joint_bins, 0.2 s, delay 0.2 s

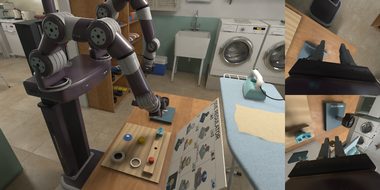R joints -4 37 44 74 81 45 -79, 495 -5 952, 15 71 -69, -26 70 66, 17. L joints 0 26 15 119 0 36 22, 325 188 1005, -27 0 -96, -37 92 10, 46. Torso joints 799. Base. Camera 621 -679 1453, -27 81 -52, 95 32 1

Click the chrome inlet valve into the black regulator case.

119 130 133 115 120 130 78 0 128 128 128 128 128 127 128 124 129 128 128 128
